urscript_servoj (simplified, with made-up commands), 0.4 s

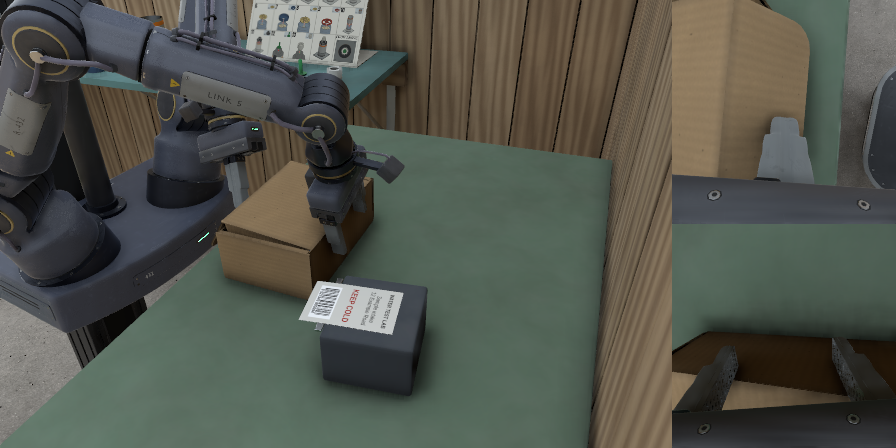R joints -26 47 -1 73 -1 62 19, 521 53 67, -3 30 -95, 12 -94 -31, 77. L joints -13 6 24 139 -43 19 -18, 324 31 72, 40 -38 -84, -92 -11 -38, 0. Torso joints 388. Base. Camera 892 -554 525, -46 71 -54, 85 52 -4
right: servoj([-0.4590, 0.8266, -0.0206, 1.2811, -0.0108, 1.0772, 0.3296])
right: rq_move(77)
left: servoj([-0.2213, 0.1002, 0.4110, 2.4273, -0.7430, 0.3265, -0.3171])
left: rq_move(255)
set_torso([0.388])
set_base([0.000, 0.000, 0.0000])

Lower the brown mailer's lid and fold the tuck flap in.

right: servoj([-0.4606, 0.8260, -0.0192, 1.2845, -0.0091, 1.0828, 0.3312])
right: rq_move(78)
left: servoj([-0.1979, 0.0407, 0.4396, 2.3517, -0.5899, 0.4085, -0.4903])
left: rq_move(254)
set_base([0.000, 0.000, -0.0004])
